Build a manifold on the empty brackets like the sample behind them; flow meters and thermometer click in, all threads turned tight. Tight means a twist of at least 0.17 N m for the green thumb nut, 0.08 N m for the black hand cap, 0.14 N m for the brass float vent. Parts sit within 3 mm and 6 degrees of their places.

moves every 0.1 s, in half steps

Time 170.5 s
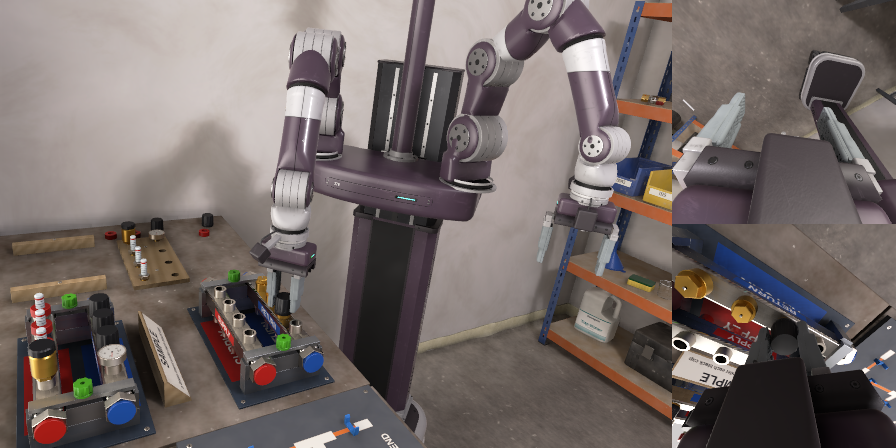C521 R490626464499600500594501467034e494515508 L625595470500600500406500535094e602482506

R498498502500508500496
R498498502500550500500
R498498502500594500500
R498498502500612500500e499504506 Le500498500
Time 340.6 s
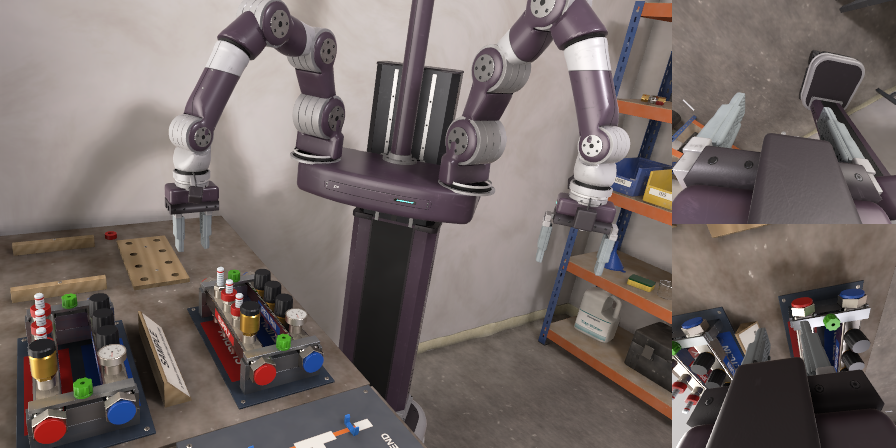C521 R438612493501600499587500549040e466502527 L625595470500600500407500535094e603481505

R414526592
R418526592
R416526592500500502503
R416526592
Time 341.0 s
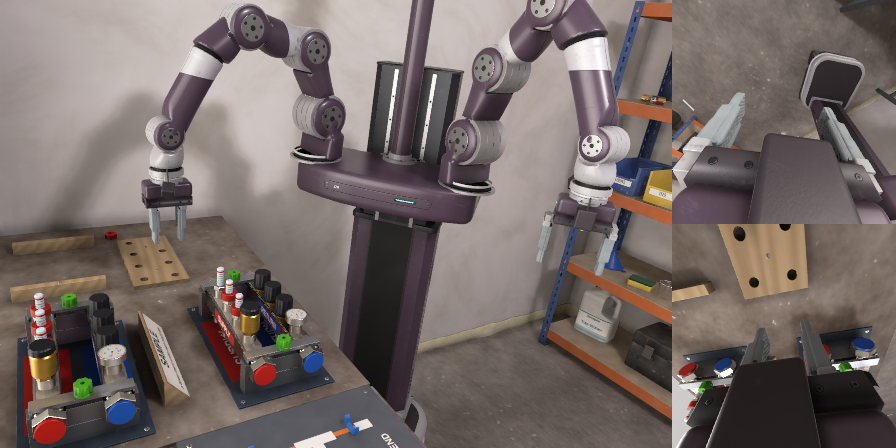C521 R420618512501600499587500549043e454506536 L625595470500600500407500535094e603481505

R416526592
R416526590
R418528590
R416528592
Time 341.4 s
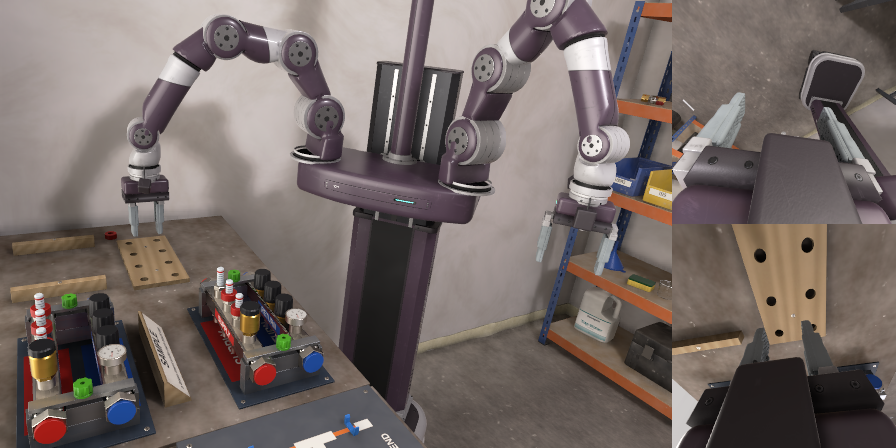C521 R402624531501600499587500549043e442512546 L625595470500600500407500535094e603481505

R416526592
R416526592
R418526590
R420526589
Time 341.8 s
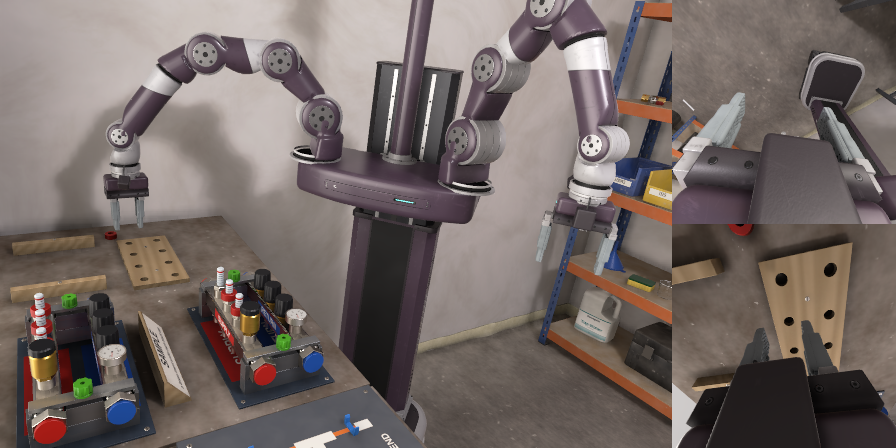C521 R384630551501600499587500549043e431523557 L624595470500600500407500535094e603481505

R420526589
R423526583
R434524572
R456524550
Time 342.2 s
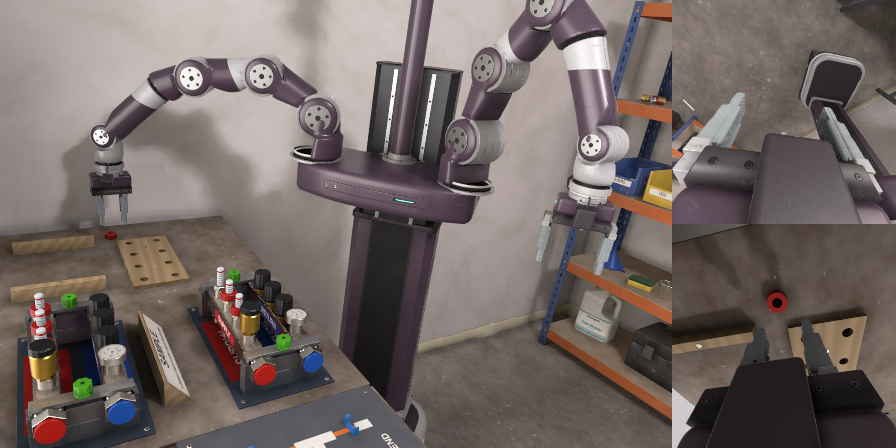C521 R367635568501600499587499549043e423538568 L624594471500600500407500535094e603481505

R480522526
R493514511
R500504502502498502500
hold
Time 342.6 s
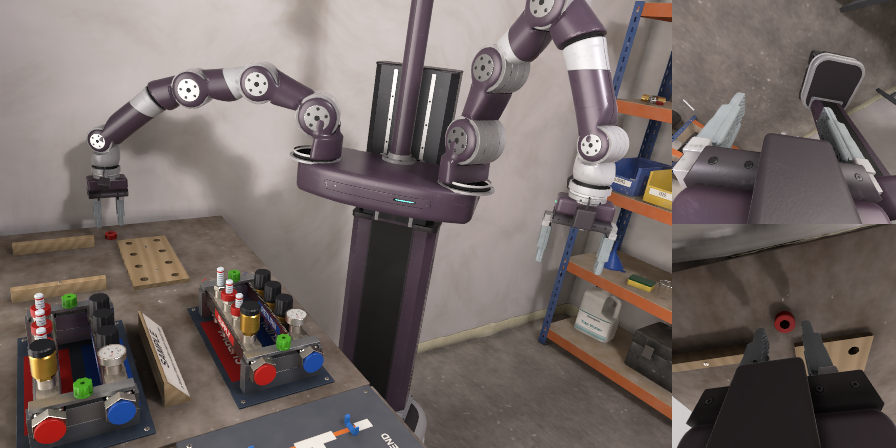C521 R365639572501600500587500549043e422543569 L624595471500600500406501535094e603481505

hold
hold
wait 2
R504498500
hold
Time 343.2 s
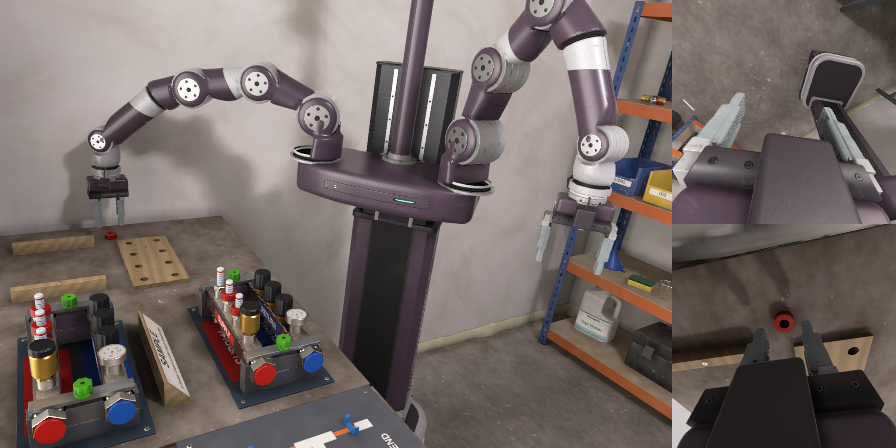C521 R365639572500600500587500549043e422543569 L624595471501600500407501535094e603481505

hold
hold
R502504502
R502514502
R500528502
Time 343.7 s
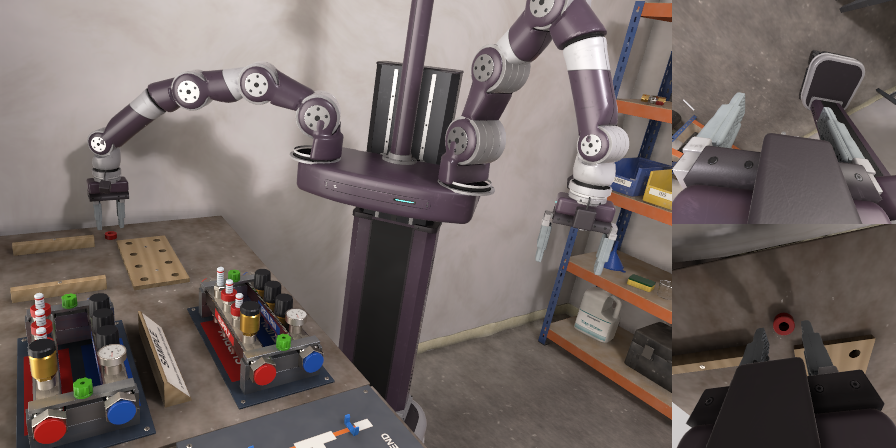C521 R365641572500600500587500549043e422544569 L624595471500600500407501535094e603481505

R502536500
R500530500
R500518500
hold
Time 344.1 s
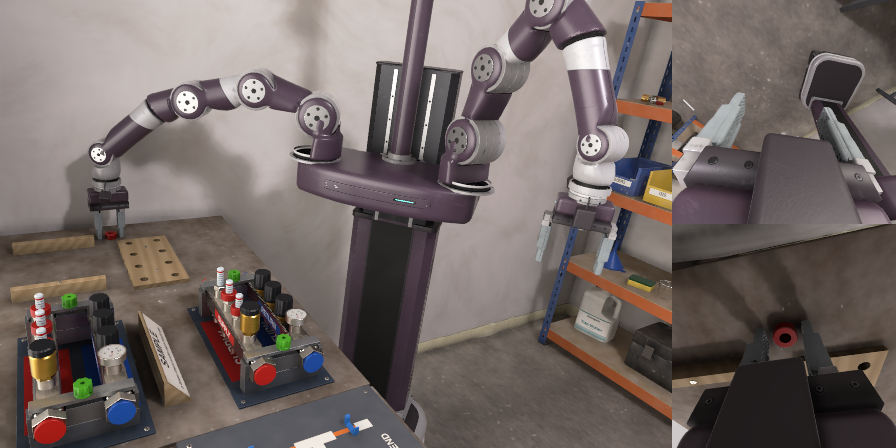C521 R365647572500600500587500549043e421550569 L624594471501600500407501535094e603481505

R504500502
R504498502498500502482
hold
hold
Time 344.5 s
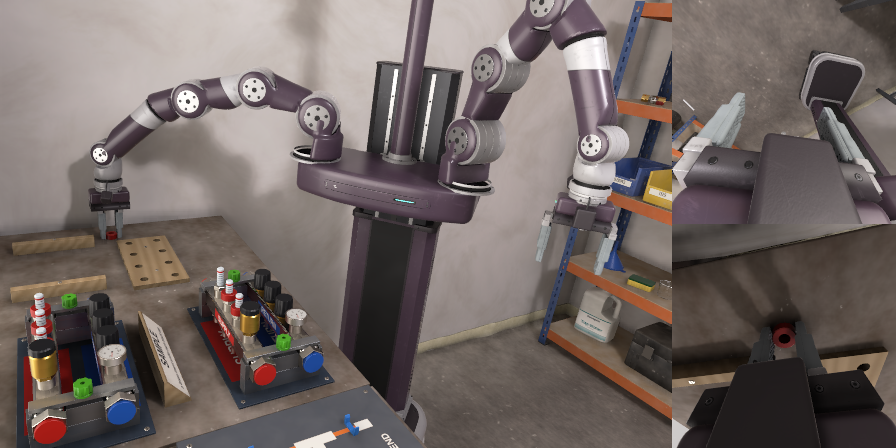C521 R365647572500600499587501549029e421550570 L624595471500600500407501535094e603481505

hold
R500498500500500500495
hold
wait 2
R504482500
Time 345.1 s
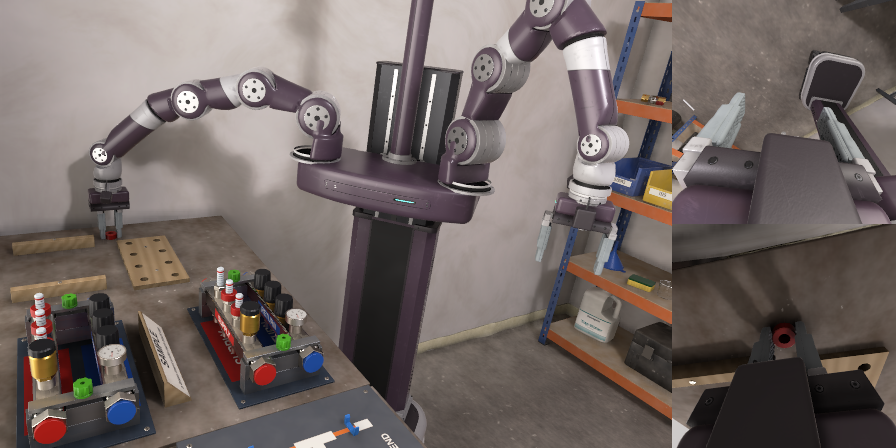C521 R365647572500600499587501549029e421550569 L624595471501600500407501535094e603481505

R507464493
R530450471
R556446447
R576452427
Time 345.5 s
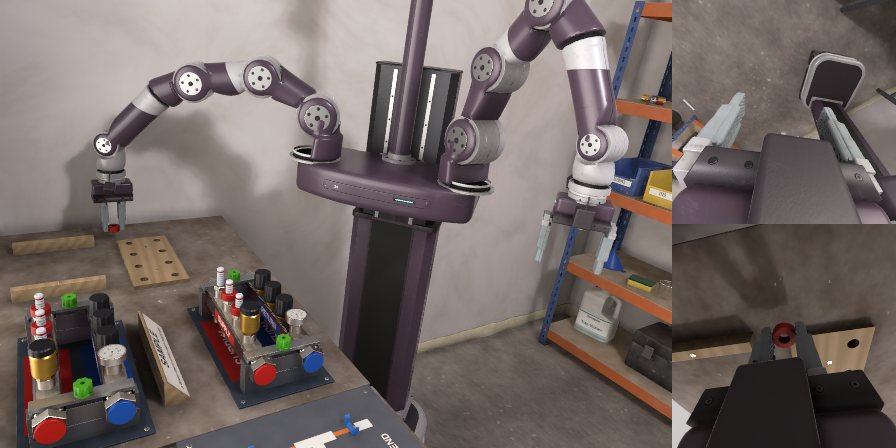C521 R370638566499600499587501549029e424537566 L624594471501600500406501535094e603481505

R587460416
R591464412
R592466410
R592468410500502498500
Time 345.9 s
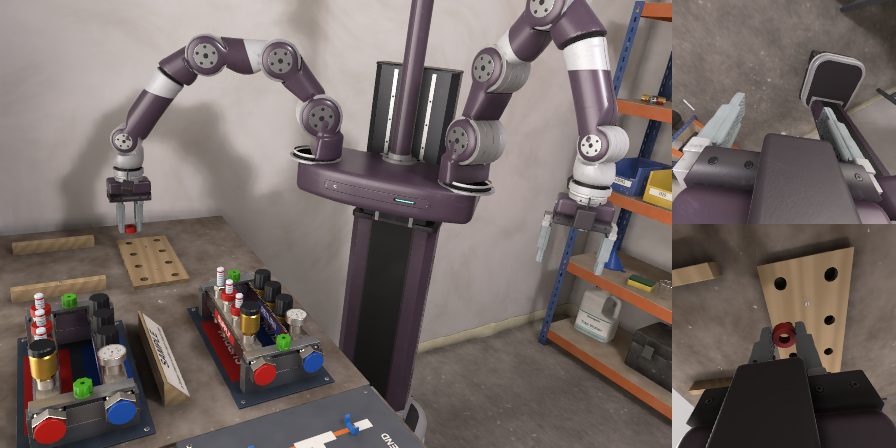C521 R389631547498600500587501549029e434520555 L624595470501600500407501535094e603481505

R593466412e556454449 Le500498500
R591466412e556460453
R591466412e556462453 Le498502500
R591468412
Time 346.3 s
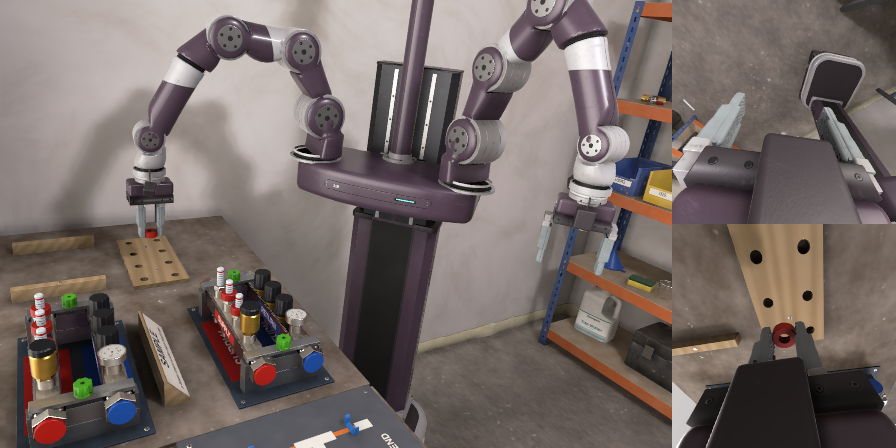C521 R408623527498600500587501549029e447510543 L625595470501600500407501535094e603481505

R591468412
R591466412
R591466414
R591466412
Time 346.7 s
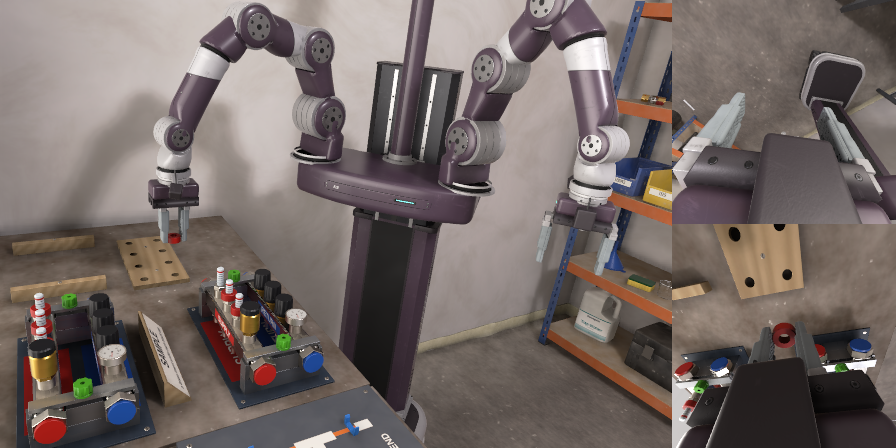C521 R428617508498600500587501549029e460503534 L625595470501600500407501535094e603481505

R591468412
R591468412498500496500
R591468412
R583476418
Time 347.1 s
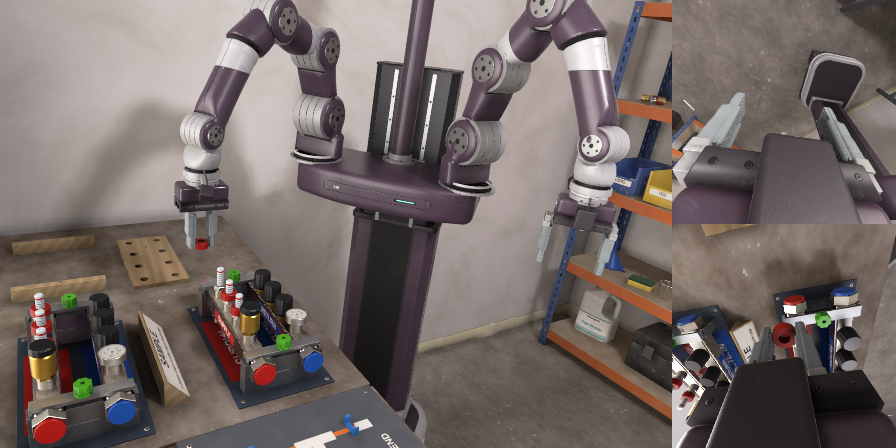C521 R447610488499600500587501549029e472500526 L625595470501600500407501535094e603481505

R574488427
R546510454
R519524482
R504518498
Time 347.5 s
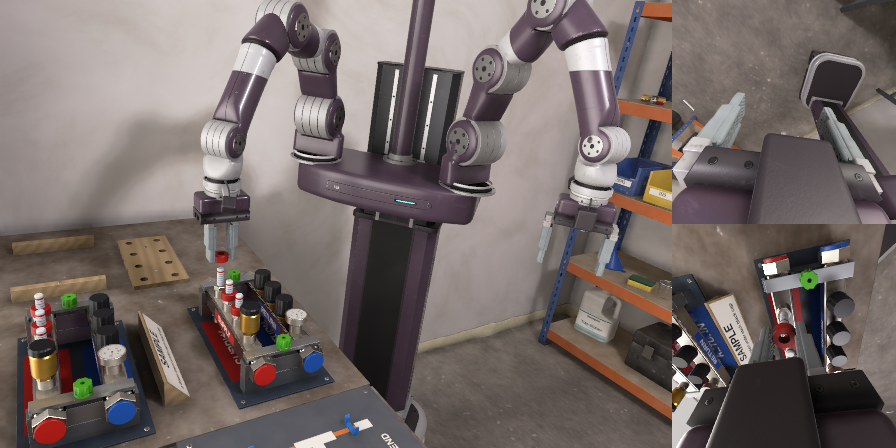C521 R457611478499600500587501549029e477502520 L625595470500600500407500536094e603481505

R500506502
R500500502
hold
R500500502
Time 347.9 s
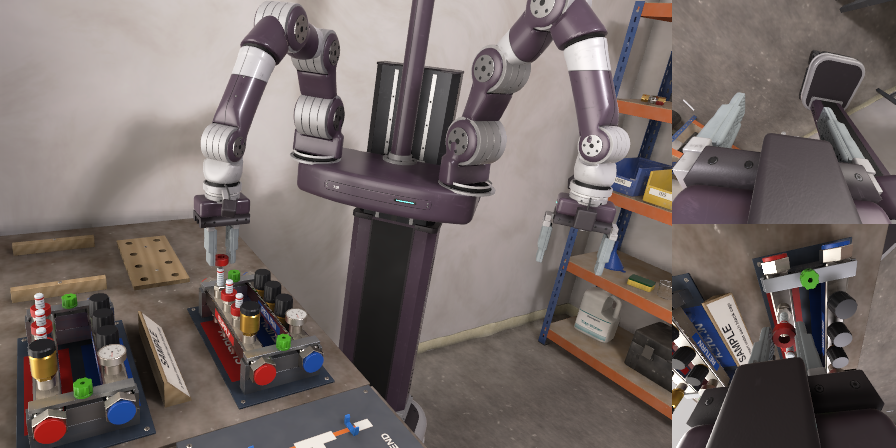C521 R457612477500600499587501549029e477503519 L625595470500600500406500535094e603481505

R500506502
R498514504
R498522504
R498526502
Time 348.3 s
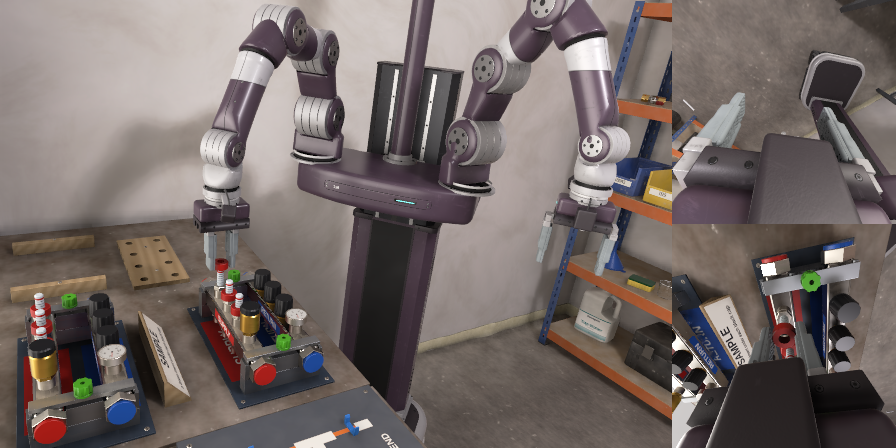C521 R457615478500600500587500549029e476505518 L625595470500600500407500535094e603481505

R500534502
R500538502500500500500
R500530502
R500520502
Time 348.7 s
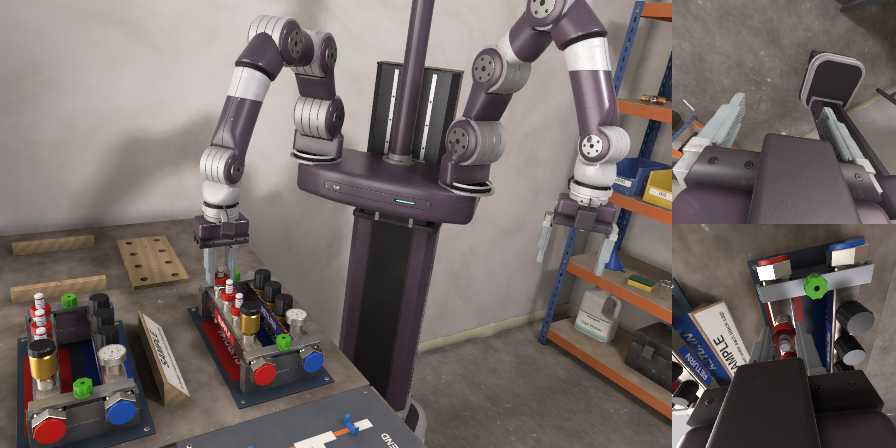C521 R457623478500600500587500549029e475510515 L625595470500600500407500535094e603481505

R500510502
hold
hold
hold
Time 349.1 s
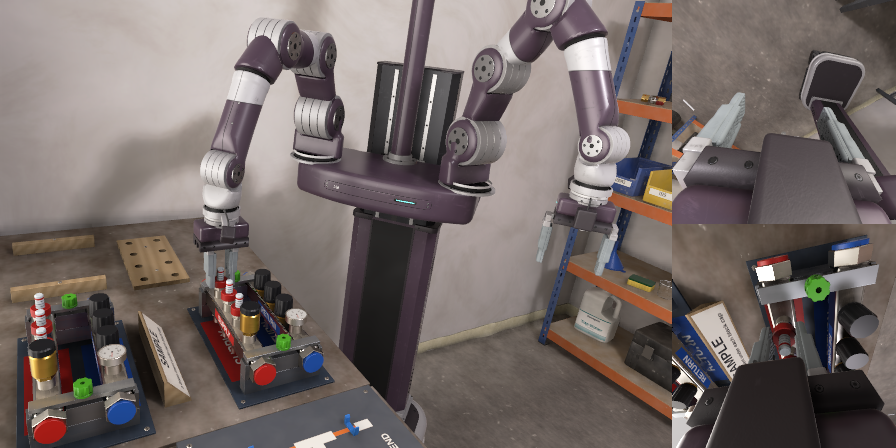C521 R457624478500600500587500549029e474511514 L625595470500600500407500535094e603481505

R500500502500500500511
hold
hold
hold
R498492504
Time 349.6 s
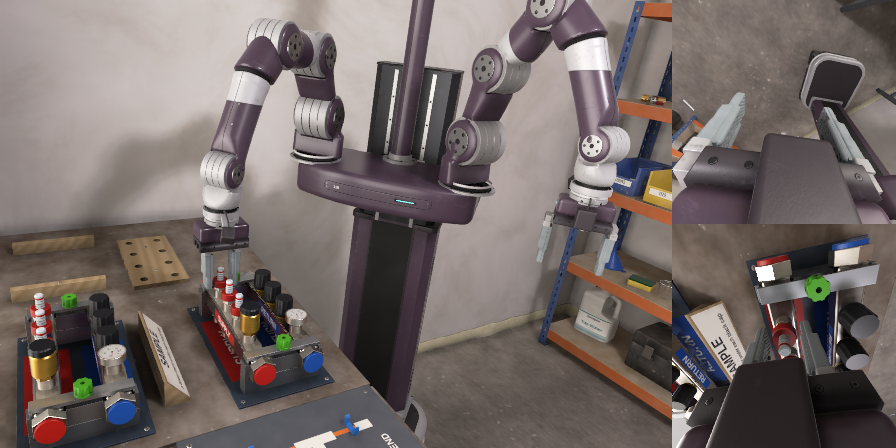C521 R457624477500600500587500549040e474511514 L625595470500600500407500536094e603481505

R498484502
R500470502
R500452502
R500436502
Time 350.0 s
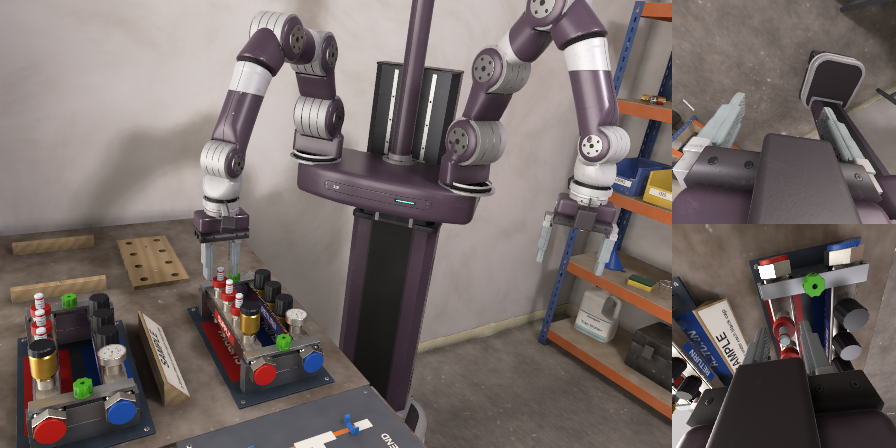C521 R457618478500600500587501549040e476506517 L625595470500600500407500535094e603481505

R500424502
R500424502
R500430500
R500446502
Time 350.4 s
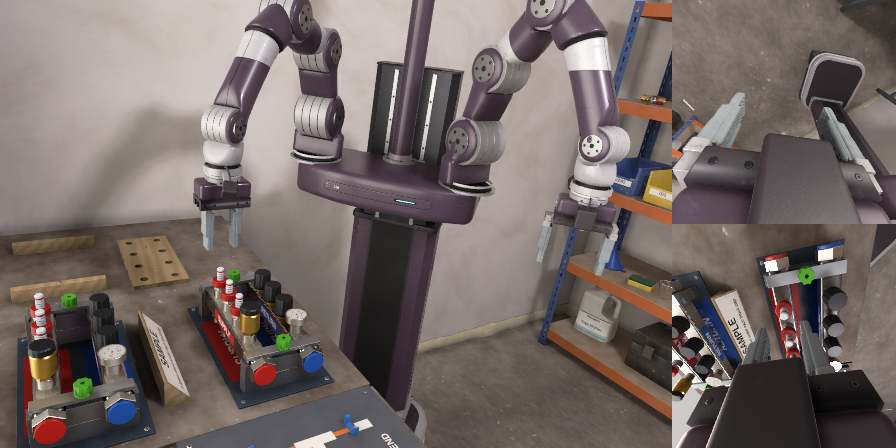C521 R457602478499600499587501549040e479497523 L625595470500600500406500535094e603481505

R500462502
R498480502
R498492502
hold
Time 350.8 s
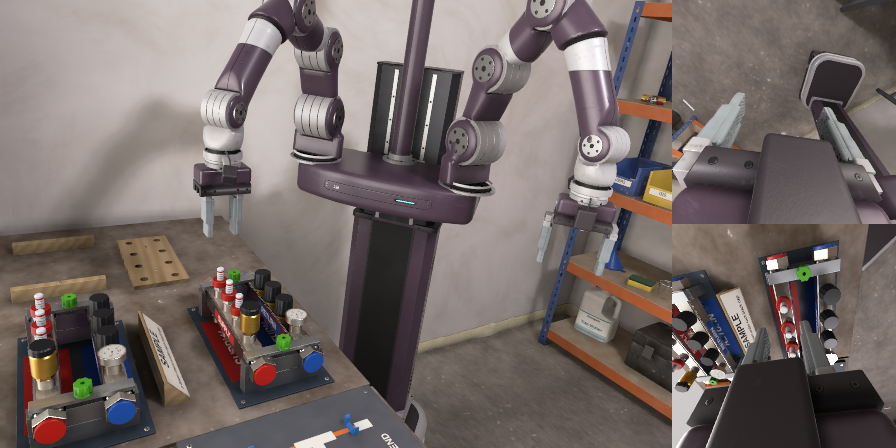C521 R457597478500600500587500549040e479495525 L625595470500600500407500535094e603481505

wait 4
R498500504
hold
hold
hold
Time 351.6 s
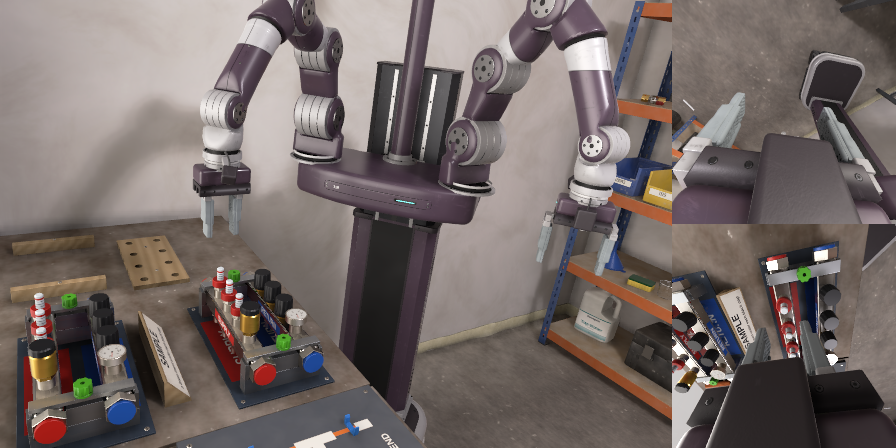C521 R457597478500600500587500549040e479495525 L625595470500600500407500535094e603481505

hold
hold
hold
hold
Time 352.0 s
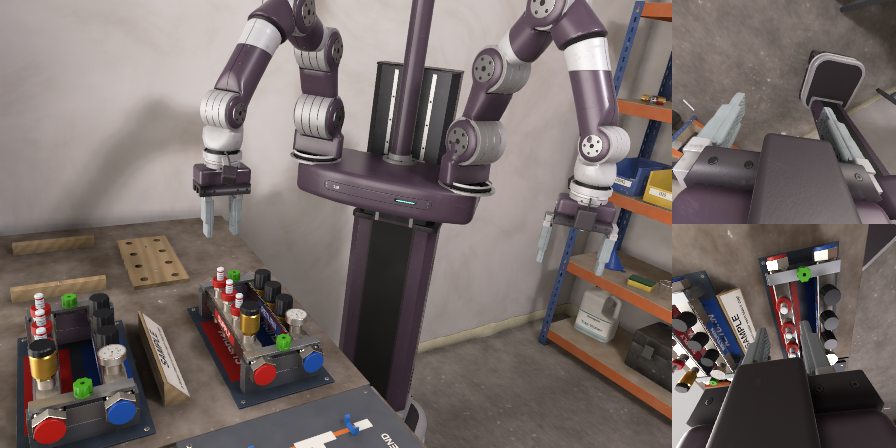C521 R457597478500600500587500549040e479495525 L625595470500600500407500535094e603481505

hold
hold
hold
hold
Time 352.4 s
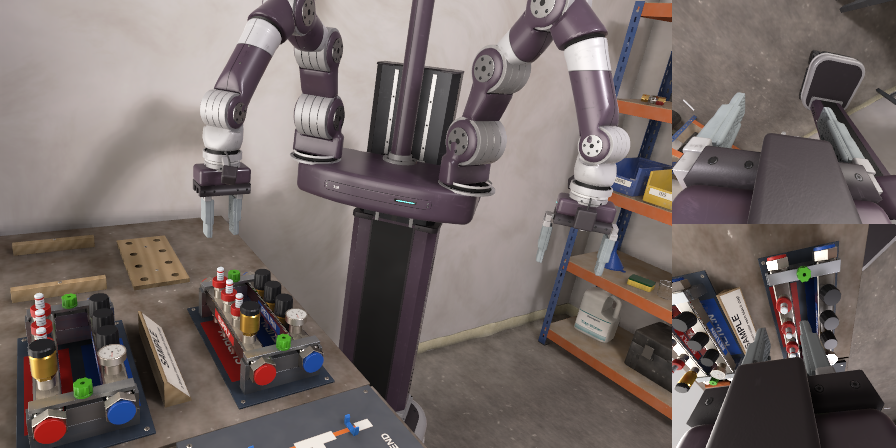C521 R457597478500600500587500549040e479495525 L625595470500600500407500535094e603481505

done
